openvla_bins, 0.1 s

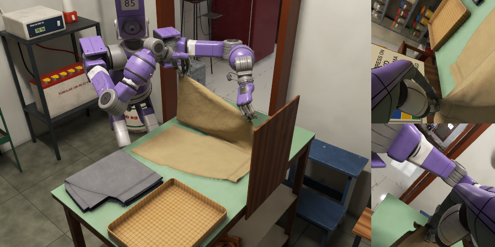R -7 -231 1644, 29 78 55, 73 -56 40, 0, tips 15 35 125, 21 50 125, 8 51 127, -13 47 121. L 267 -26 1484, 40 85 34, 39 -50 77, 0, tips 15 -46 123, 19 -60 125, 4 -42 123, -12 -48 122. Base. Camera 1766, -2 -84 -54

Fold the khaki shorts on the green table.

130 126 131 128 128 128 0 128 128 128 128 128 128 128 128 128 128 128 128 131 126 131 128 128 128 0 128 128 128 128 128 128 128 128 128 128 128 128 130 124 128
